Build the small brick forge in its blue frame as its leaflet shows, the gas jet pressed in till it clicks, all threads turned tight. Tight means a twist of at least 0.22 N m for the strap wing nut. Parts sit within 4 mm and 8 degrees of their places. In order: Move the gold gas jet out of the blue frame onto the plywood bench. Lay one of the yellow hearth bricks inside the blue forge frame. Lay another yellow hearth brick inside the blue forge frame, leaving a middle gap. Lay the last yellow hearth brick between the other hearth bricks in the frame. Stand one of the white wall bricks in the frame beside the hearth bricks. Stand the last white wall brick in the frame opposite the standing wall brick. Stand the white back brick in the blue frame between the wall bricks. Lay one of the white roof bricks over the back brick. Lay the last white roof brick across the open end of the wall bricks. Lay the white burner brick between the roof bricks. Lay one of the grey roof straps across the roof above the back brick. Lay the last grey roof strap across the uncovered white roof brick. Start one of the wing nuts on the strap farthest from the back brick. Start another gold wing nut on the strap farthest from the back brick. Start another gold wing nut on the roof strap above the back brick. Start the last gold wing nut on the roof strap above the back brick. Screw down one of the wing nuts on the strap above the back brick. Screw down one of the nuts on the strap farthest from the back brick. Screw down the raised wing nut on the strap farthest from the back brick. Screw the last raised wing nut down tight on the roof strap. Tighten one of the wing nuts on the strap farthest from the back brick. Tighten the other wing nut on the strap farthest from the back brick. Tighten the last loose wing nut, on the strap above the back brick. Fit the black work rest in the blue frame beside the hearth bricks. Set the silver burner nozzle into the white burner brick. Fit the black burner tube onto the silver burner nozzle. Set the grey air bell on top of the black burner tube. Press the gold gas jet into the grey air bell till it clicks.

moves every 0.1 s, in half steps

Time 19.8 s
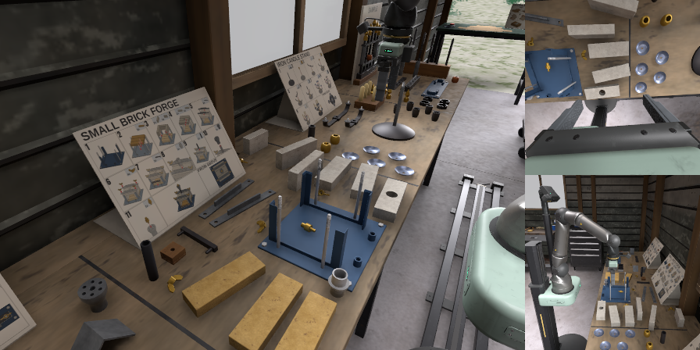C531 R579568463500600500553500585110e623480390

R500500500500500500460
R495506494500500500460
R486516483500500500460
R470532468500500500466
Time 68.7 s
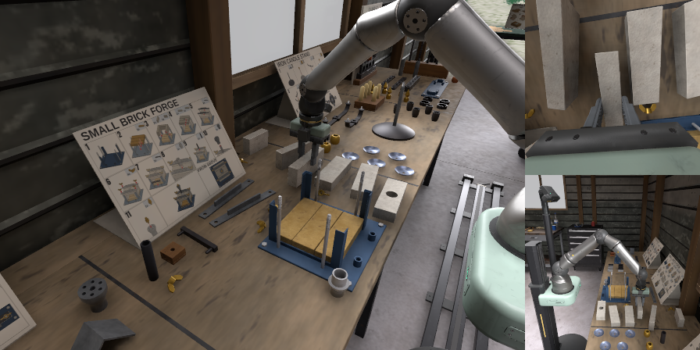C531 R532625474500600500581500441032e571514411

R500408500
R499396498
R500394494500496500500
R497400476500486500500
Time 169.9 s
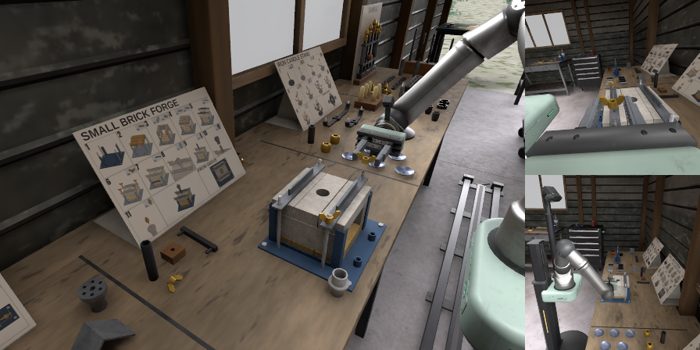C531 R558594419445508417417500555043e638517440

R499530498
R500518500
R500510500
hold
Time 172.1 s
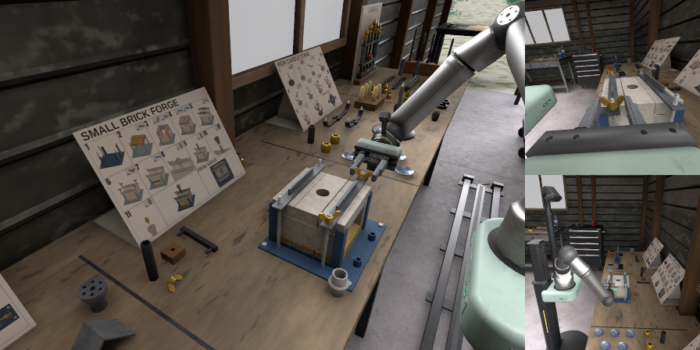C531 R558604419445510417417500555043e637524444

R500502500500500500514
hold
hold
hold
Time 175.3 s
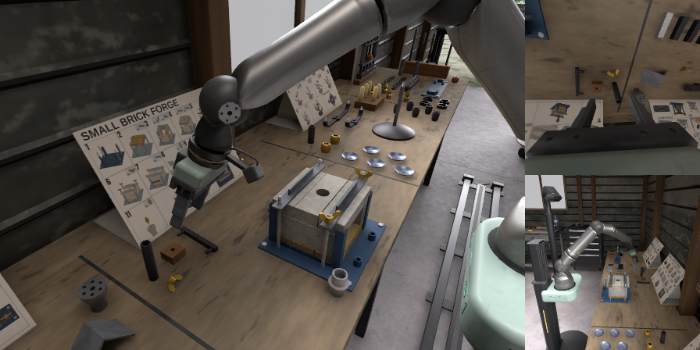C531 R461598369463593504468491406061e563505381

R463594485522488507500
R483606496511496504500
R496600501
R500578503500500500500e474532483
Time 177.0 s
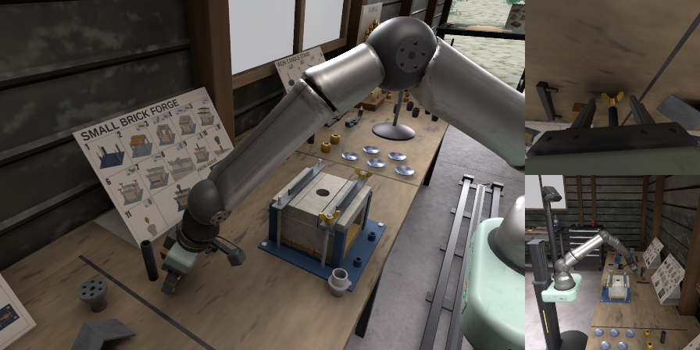C531 R453635367459591511474500404061e546526372

R491520502
R497506500
R500502500
hold
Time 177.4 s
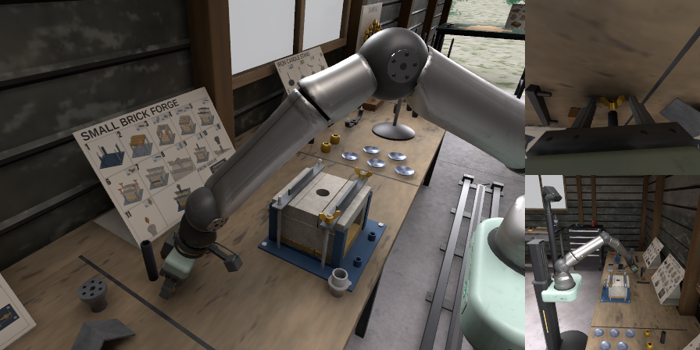C531 R451639367459591511474500404061e544528372

R500500500500500500486
hold
hold
hold
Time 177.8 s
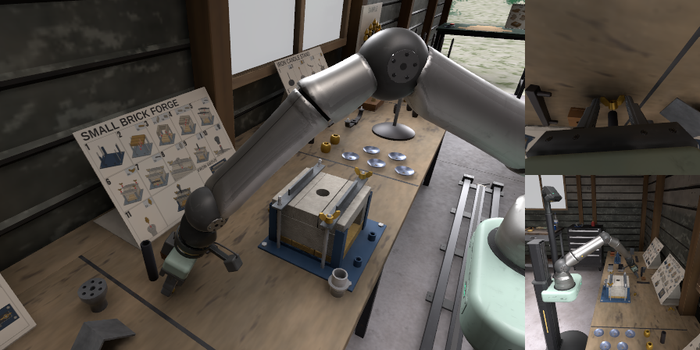C531 R451639367459591511474500404047e544528372

R500500500500500500487
hold
hold
hold
R500484500
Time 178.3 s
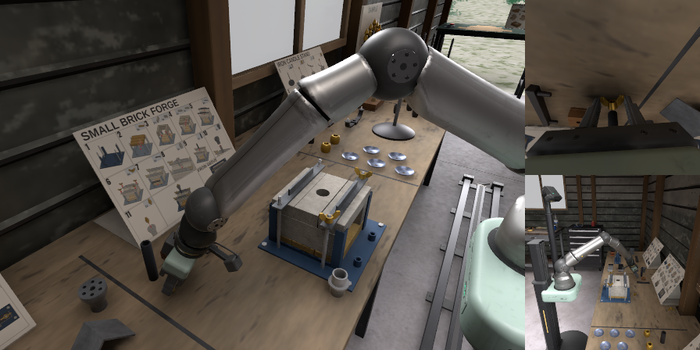C531 R451639367459591511474500404043e544528372

R500464500
R500436500
R503416503499502498500
R518410511489506494500
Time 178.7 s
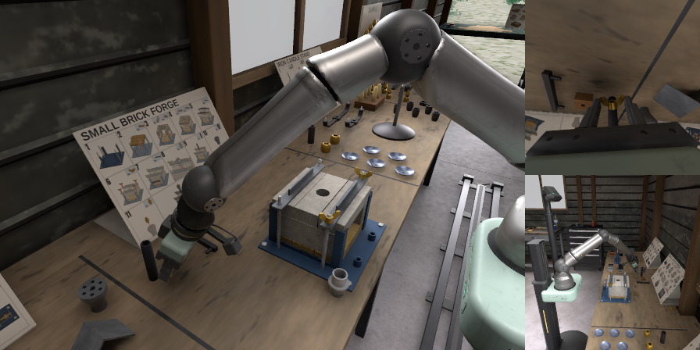C531 R451626367459591511473500404043e549521374

R535420525480510489500
R552442539467514483500
R565460544459518477500
R567474547455520475500
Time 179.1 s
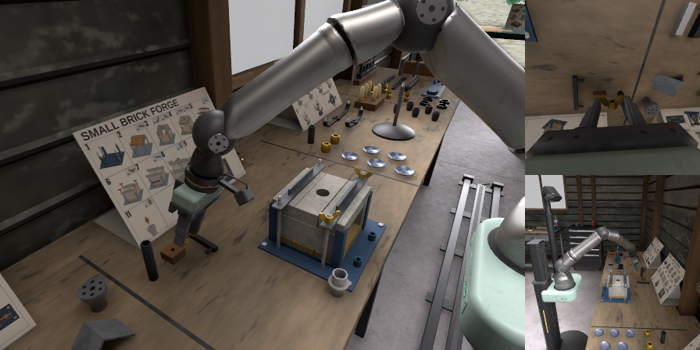C531 R462612375471595494462483409043e558514391

R567480547455520475500
R567484547455520475500
R567484547455520475500
R567482547455522475500
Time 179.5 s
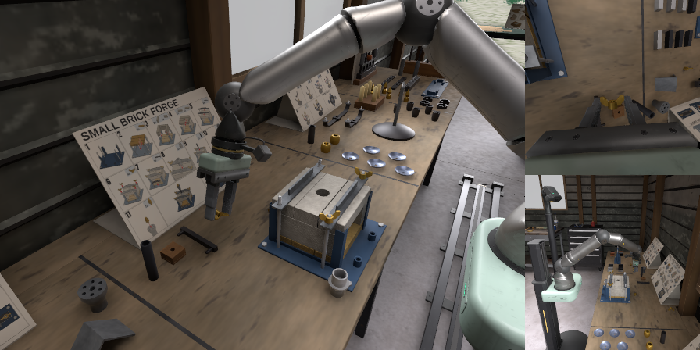C531 R477607385485593466444463426043e568516410

R567480547455522475500
R567480547453520477500
R566480549453520477500e542524561
R563480549456520477500e543524556
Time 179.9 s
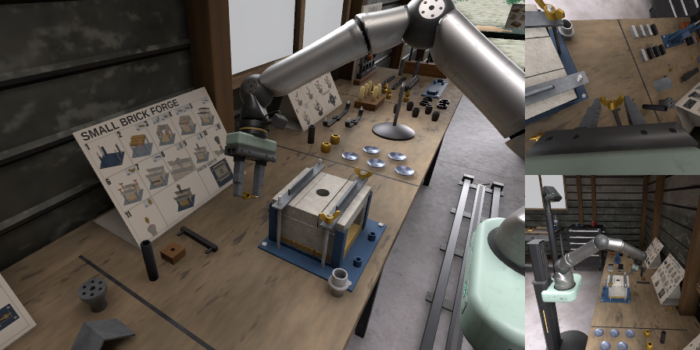C531 R490603394491580441428454448043e578520424

R563478549456520477500e544528554
R563476551455520475500e546530553
R563476551455520475500
R562476550456520477500
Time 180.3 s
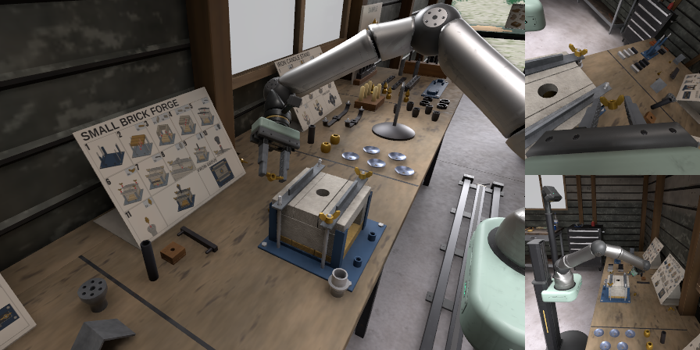C531 R505597407492554416412456480043e589526436

R560476551456520477500
R560474551456518477500
R559474552456518477500
R560474554456520477500
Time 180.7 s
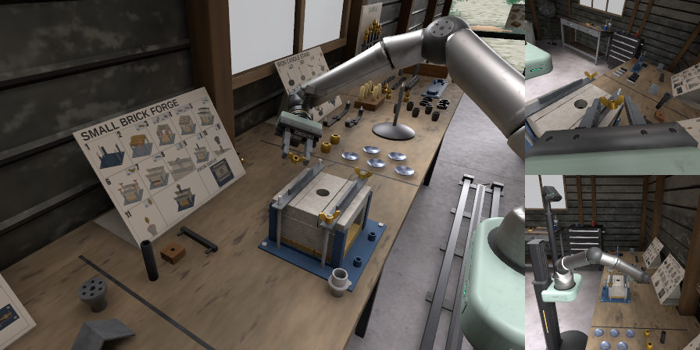C531 R519591419486526405405470506043e600532445

R558478555456520477500
R556482555459520477500
R553490552460518479500
R541508538468514485500
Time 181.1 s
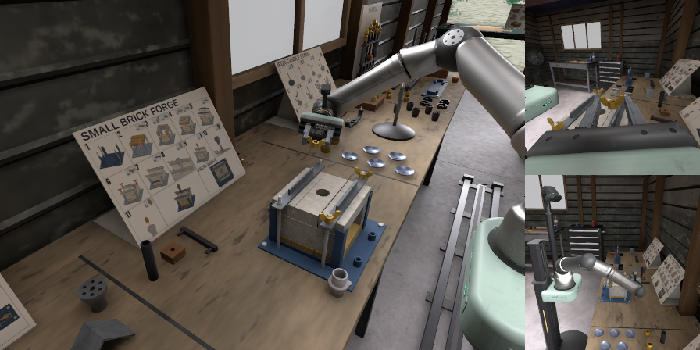C531 R531587431473499404404493527043e613538451

R524528524481508490500
R509542511
R503546503499500498500
R500536500
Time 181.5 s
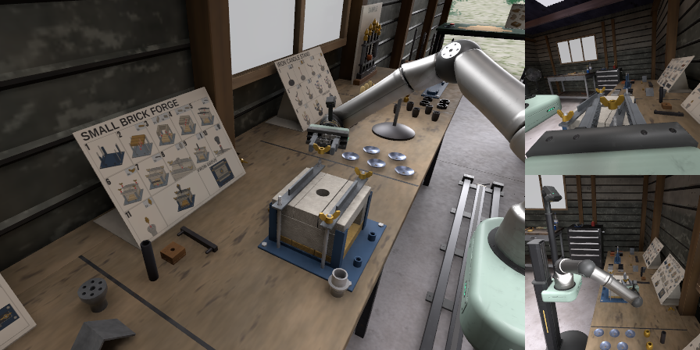C531 R535595434469491405405500531043e615546454

R499520498
R499508498
R500502500
hold
hold
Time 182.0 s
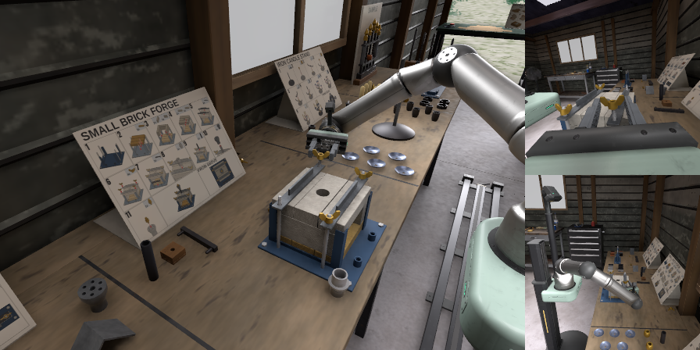C531 R535598434469491405405500531043e614547454

hold
R500502503502500499505
R500502503504500499500
R500504503
R501506502
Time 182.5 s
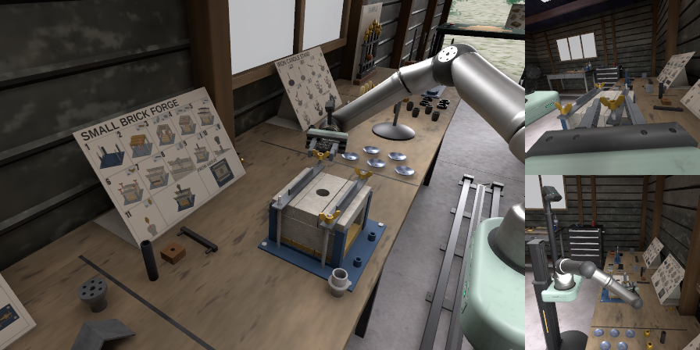C531 R535598434469493405405500531043e614547454

R501508502
R500506500
R500504500502500499500
hold
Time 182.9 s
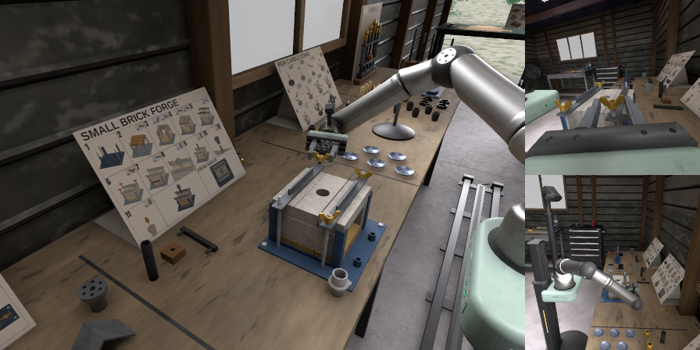C531 R535600435469494405405500531043e614548454

hold
hold
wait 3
R501508502
R501516502
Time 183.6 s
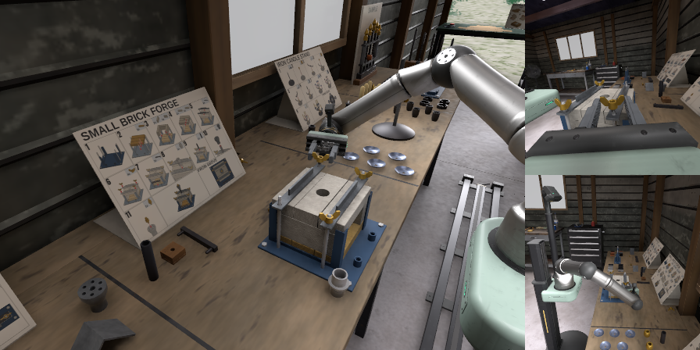C531 R535601435469494405405500531043e614548454

R501516502
R501512502
hold
hold
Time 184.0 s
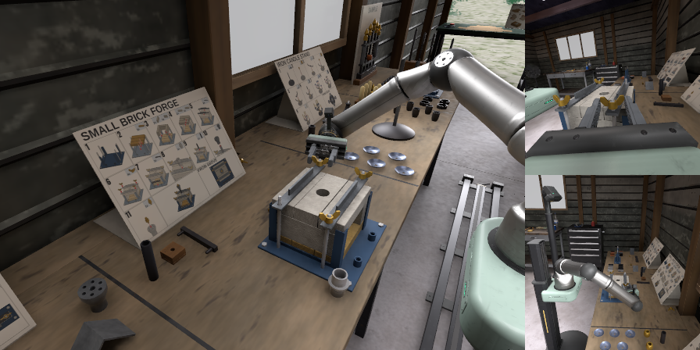C531 R535603434469494405405500531043e614550455

R501502502
hold
R501502502500500500514
hold
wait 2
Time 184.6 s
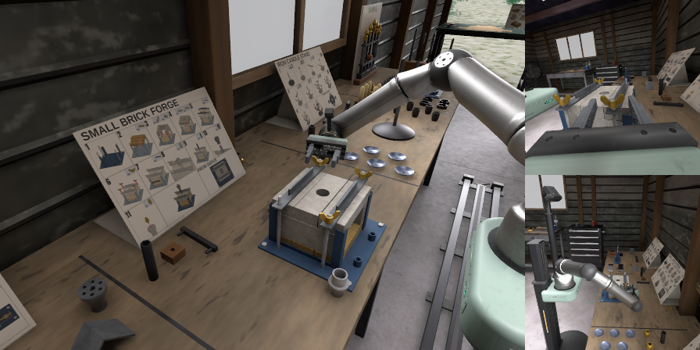C531 R535603435469494405405500531057e614550455

R500498503
R500492516502502499500
R498488531500506494473
R479494550498518483500
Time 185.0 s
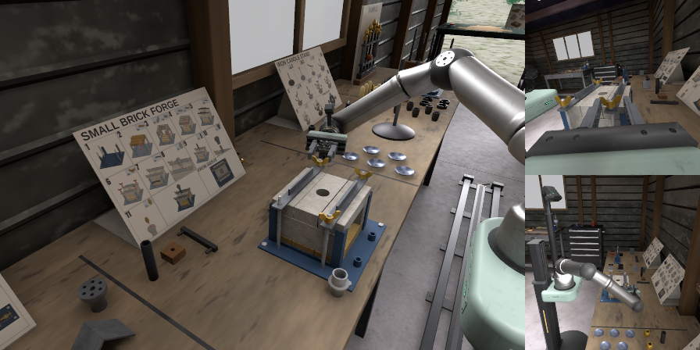C531 R534602440465495407406504535030e614550455

R460506564496532471500
R448518566496538464500
R444524564497540463500
R441528564499540462500e482482492
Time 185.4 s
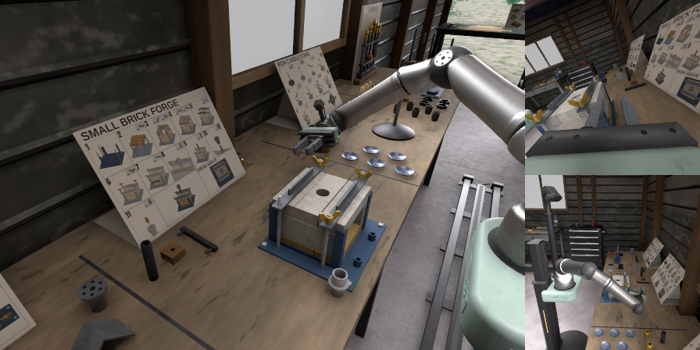C531 R523606454440506420424528559030e613548454

R443528562497540460500
R443528562496540461500
R444528564497540463500
R446530565499540462500
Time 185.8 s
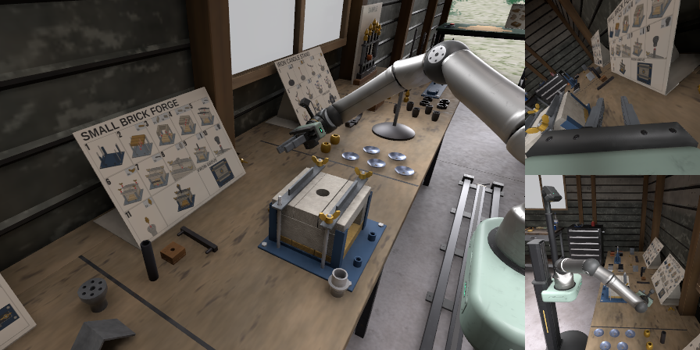C531 R512611467425522438451546574030e608545452

R446528566499542462500
R447530564497542460500
R450530564497540460500
R450530564499540462500
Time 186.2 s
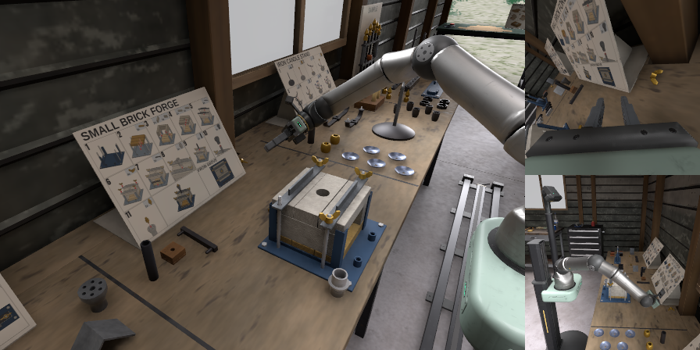C531 R500617481419544461491556582030e599542448

R451530566499540462500
R453532565497540460500
R454530560497540463500
R462524548499532469500
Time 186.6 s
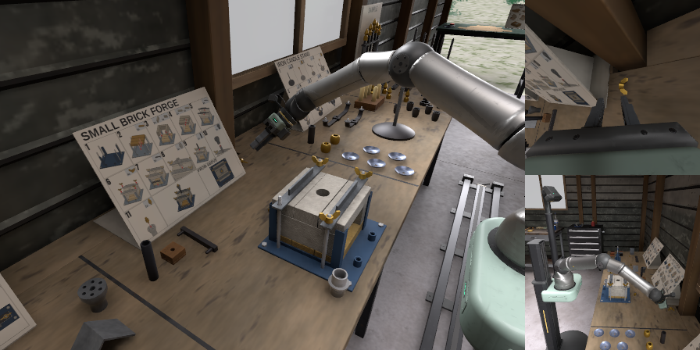C531 R489624497428568485535554576030e583544442

R473516536500524476500
R484512522501516486500
R492506512500508494500
R497504505500504497500
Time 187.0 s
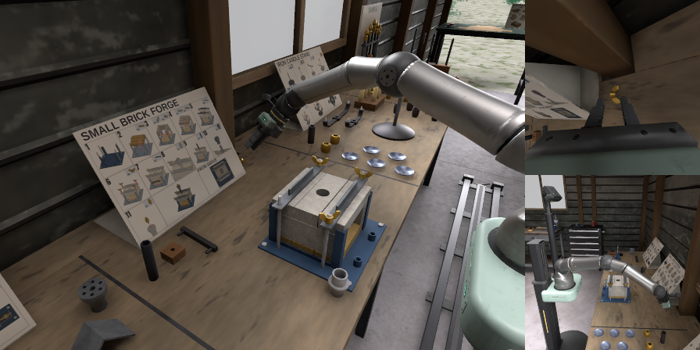C531 R486626501434574492548551572030e576549439

R498502501
hold
hold
hold
R489512499500498500500
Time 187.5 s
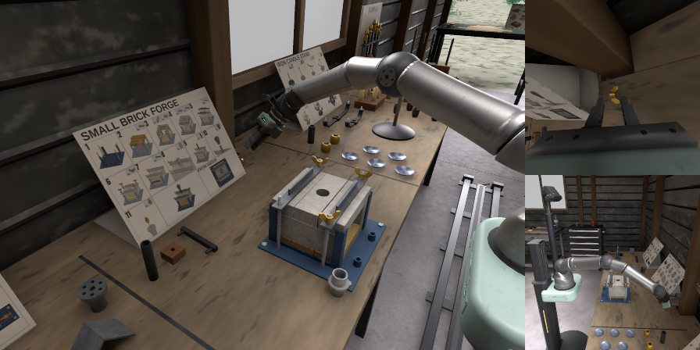C531 R486627501434575492548550572030e576549439

R476526497
R468538493
R465538493500498500500
R475530495
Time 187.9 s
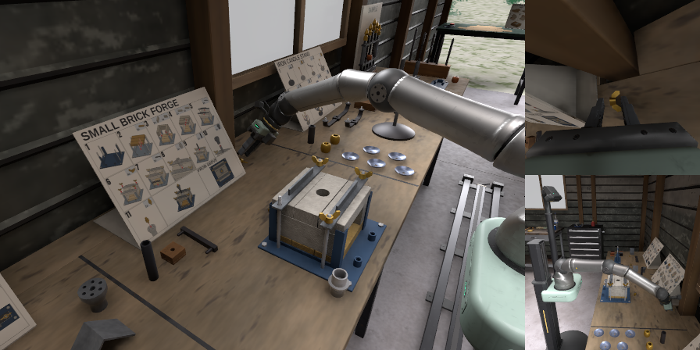C531 R480634500434575491547550572030e571560439

R485518497
hold
hold
hold
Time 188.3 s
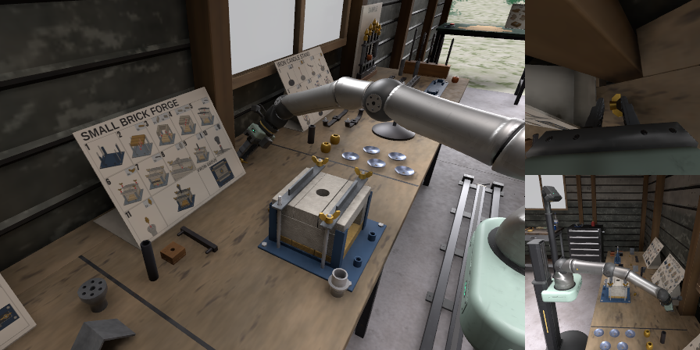C531 R478636500434575491547550573030e570563438

R500502500500500500487
hold
hold
hold
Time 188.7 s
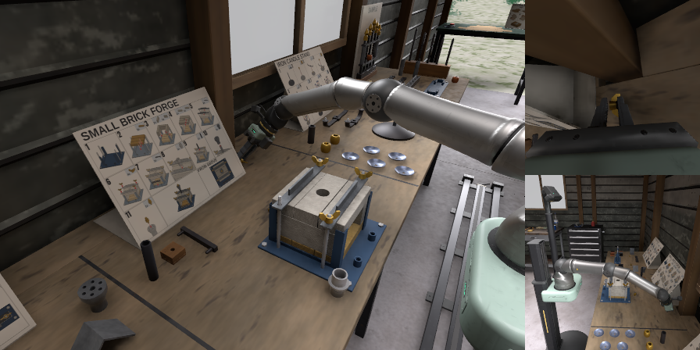C531 R478636500435575491547550573017e570564438

R498500501500500500483
hold
R500500500
hold
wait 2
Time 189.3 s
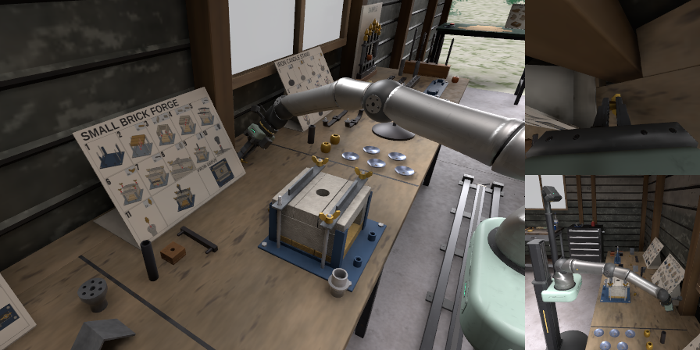C531 R477636500434575491547550573011e570564438

R510490499
R520480499500504500500
R537478494500514500500
R555484484500522500500
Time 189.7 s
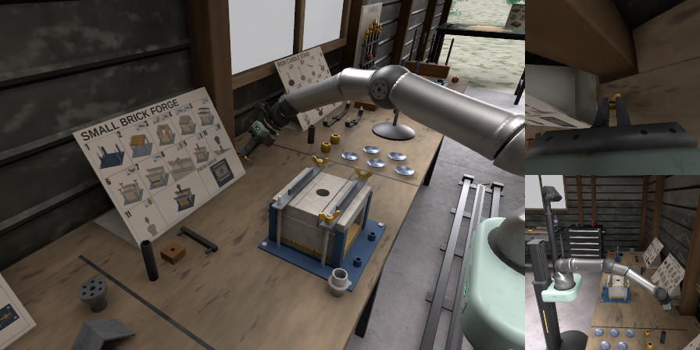C531 R482633499434575494551550570011e573553438

R571488478500528500500
R581496475500532500500e553398488
R577504473499532498500
R563508478499526498500
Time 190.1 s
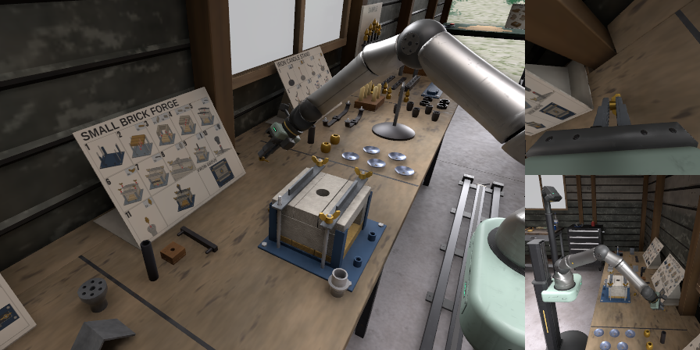C531 R498631494434574510565550557011e585531437

R538514486499516498500
R518518493
R503516497
R500514500
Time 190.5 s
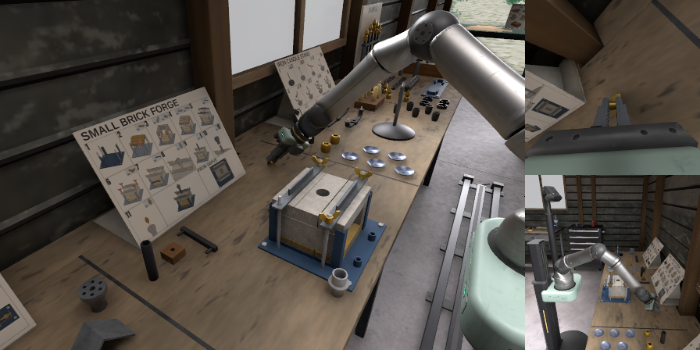C531 R504634492435575515570550551011e589529438

R499508498
hold
hold
hold
R500500500500502500514
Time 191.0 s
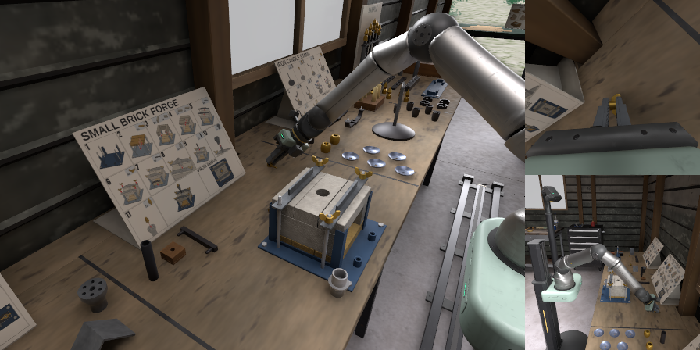C531 R504635492435575514570550552011e589529438

hold
hold
hold
R500498500
R500486500497502500500
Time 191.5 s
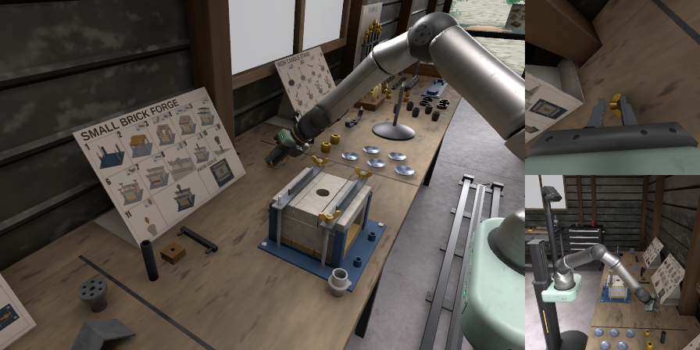C531 R504635492436575515570550551025e589529438

R501476502492504499536
R504478502480512496500
R508486503468522493500
R507492502462526493500
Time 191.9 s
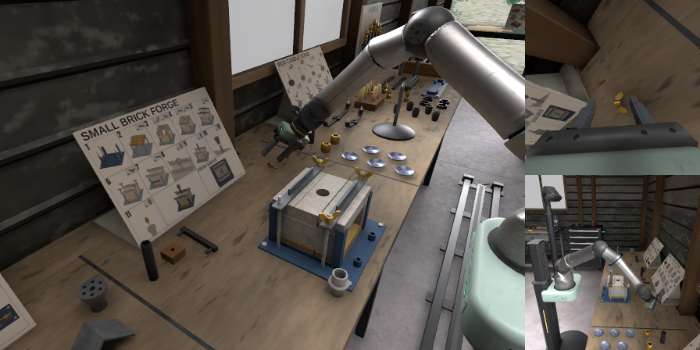C531 R505631493439578510576555536061e584526433

R510498505459528493500
R510502505458530491500
R508502503458530491500
R507500502457530493500
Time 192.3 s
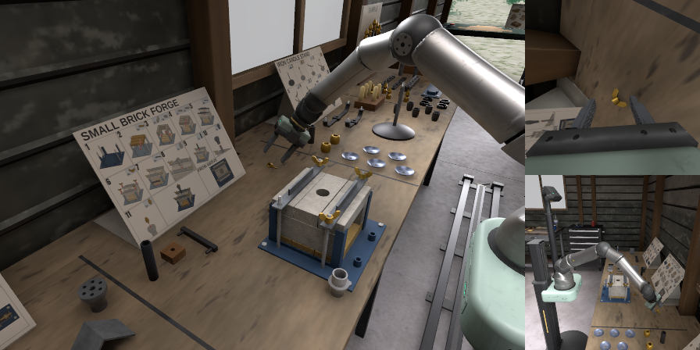C531 R507631493445583497583555500061e577530432

R508500503458530494500
R508500503459530493500
R508498503458530491500
R508498503457530493500
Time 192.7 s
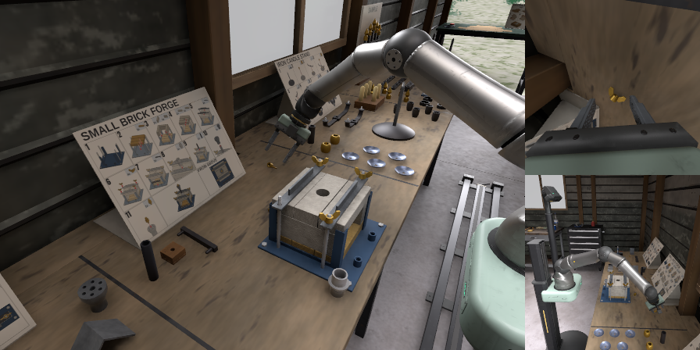C531 R508630494447583484583547469061e576537434

R507498505458530494500
R505498503459530493500
R505498503458528491500
R507498505458528494500
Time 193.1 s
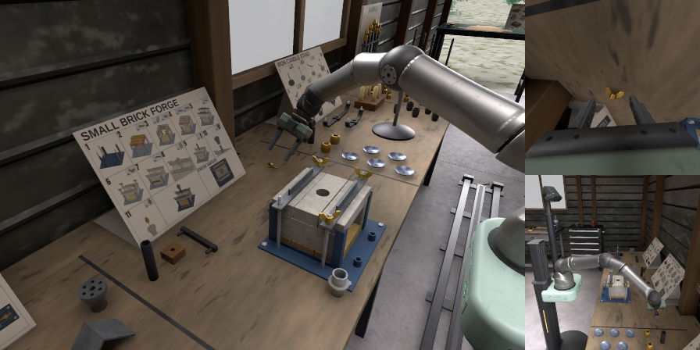C531 R509630495446579470574527438061e577547439

R507498505461528494500
R504496502469522495500
R503498500479514497500
R501498502487510498500
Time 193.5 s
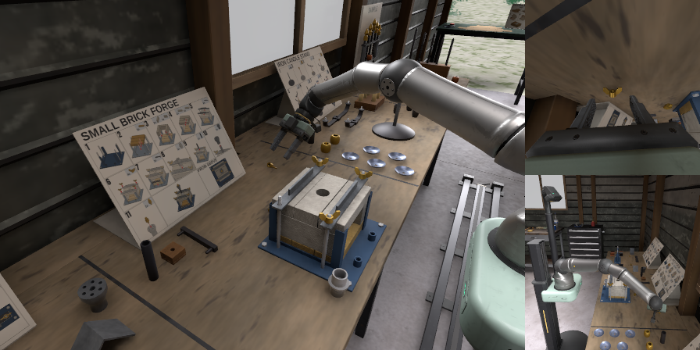C531 R511629495443571459561503421061e580554443

R501500502493506498500
R500500500
hold
hold
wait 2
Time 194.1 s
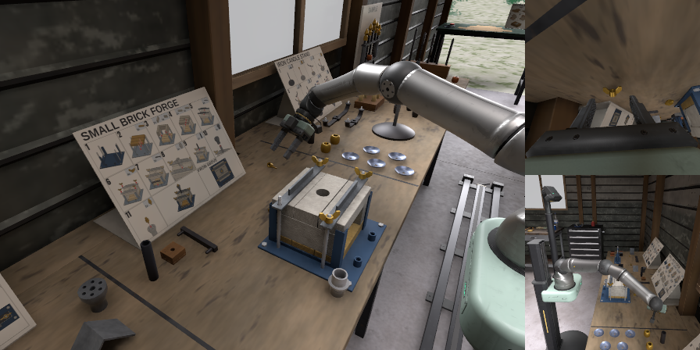C531 R511629496443571459559500419061e580555443

R491512492
R480524486
R473534481
R473536481
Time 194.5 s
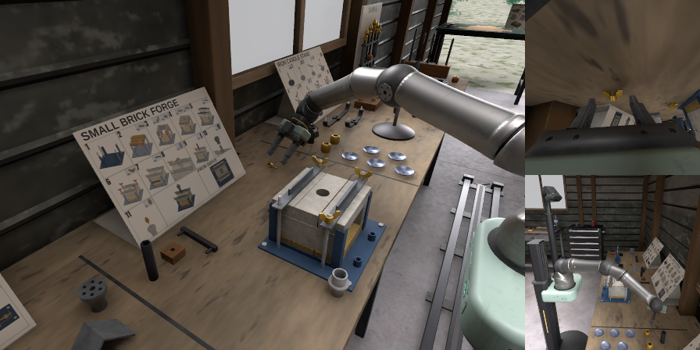C531 R507634493443571459559501419061e578557443

R478528484
R488516492
hold
R499502498
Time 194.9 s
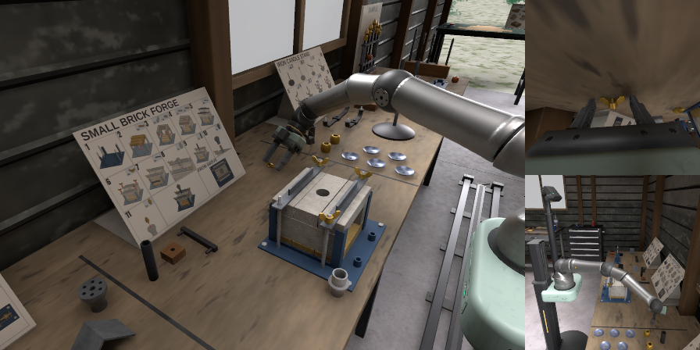C531 R504638491443571459559501419061e576559442

R499500498499498498486
hold
R500502500500500500500
hold
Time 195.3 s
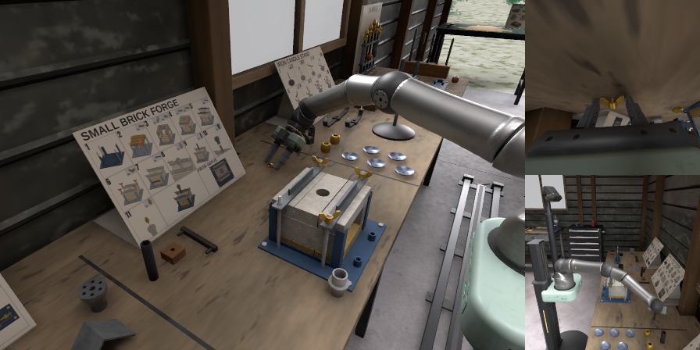C531 R504638490443571458560500420047e576560442

hold
R501500502500500500486
hold
hold
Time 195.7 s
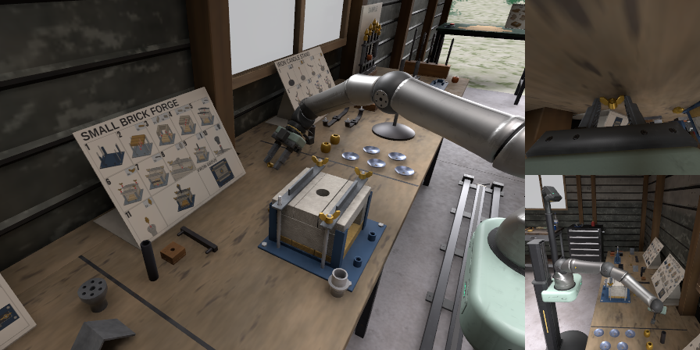C531 R504638491443571458560500420043e576560442

hold
R500486494502500499500
R500470484506500495500
R500460460517498483500
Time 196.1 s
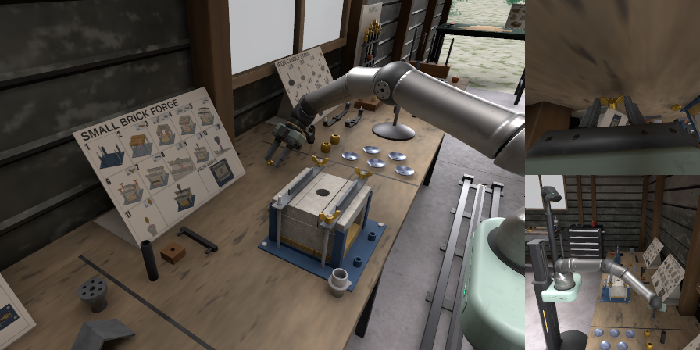C531 R504634488446574461559501420043e576554440

R502460435529496472500
R503460421537494466500e443372388
R506462415538494462500
R506464415538494462500
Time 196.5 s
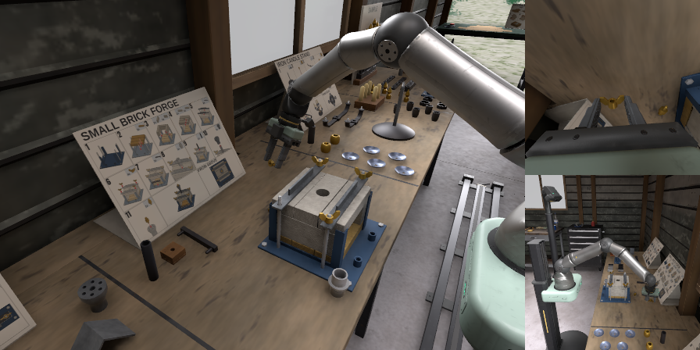C531 R505626473465591478563506423043e565527418

R506464415538494462500
R505464417540494460500
R503462415540494460500
R505458417538496462500
